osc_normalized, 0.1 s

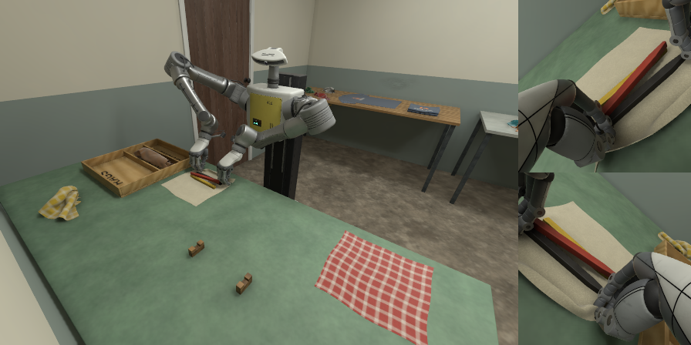R 539 -82 836, 1 0 -100, 99 14 1, 0, tips 19 50 131, 25 62 135, 6 60 134, -12 57 132. L 543 97 835, 0 0 -100, -99 13 0, 0, tips 19 -52 130, 25 -60 134, 6 -58 133, -11 -58 131. Base. Camera 1196 766 1410, -70 -52 -50, -61 79 3

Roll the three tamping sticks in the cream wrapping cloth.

[0.002, 0.002, 0.009, 0.000, 0.000, 0.000, 1.00, 0.000, 0.000, 0.000, 0.000, 0.000, 0.000, 0.000, 0.000, 0.000, 0.000, 0.000, 0.000, -0.001, 0.002, 0.012, 0.000, 0.000, 0.000, 1.00, 0.000, 0.000, 0.000, 0.000, 0.000, 0.000, 0.000, 0.000, 0.000, 0.000, 0.000, 0.000, 0.000, 0.000, 0.000]
